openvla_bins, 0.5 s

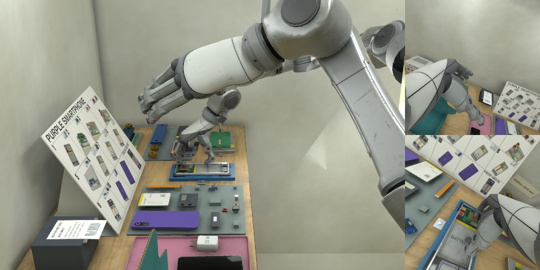R -23 90 1496, 9 95 30, -99 6 11, 36, tips 13 14 127, 16 85 126, 7 47 80, -11 43 71. L -28 -64 748, -31 33 89, 88 -24 40, 104, tips 9 10 133, 25 -112 135, 7 -113 135, -11 -113 131. Base. Camera 653, -4 -93 -36

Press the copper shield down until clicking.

128 135 130 129 128 128 95 128 128 128 128 131 130 128 128 128 128 128 128 128 128 128 128 128 128 255 128 128 128 128 128 128 128 128 128 128 128 128 128 128 128
